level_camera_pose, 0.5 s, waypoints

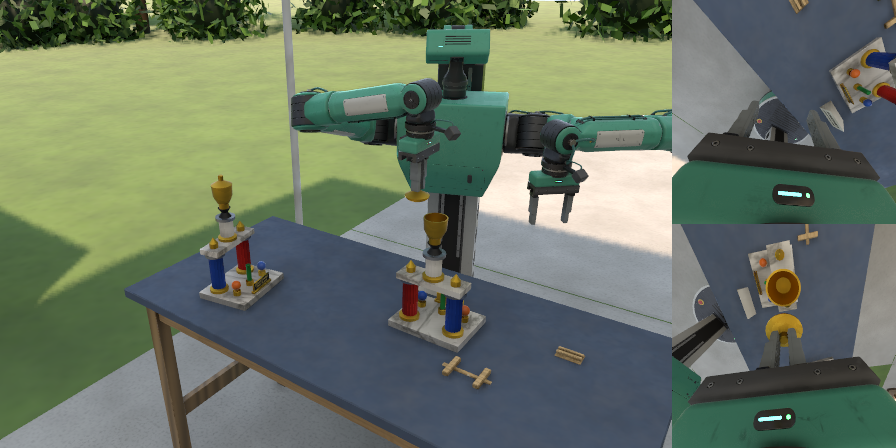R 179 484 1270, -1 100 1, -60 0 -80, 13. L 513 597 1309, -1 100 0, -100 -1 -8, 72. Base. Camera 869, -1 42 91, 100 3 0
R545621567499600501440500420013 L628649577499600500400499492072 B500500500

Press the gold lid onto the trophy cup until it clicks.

R555626557499600500439500421000
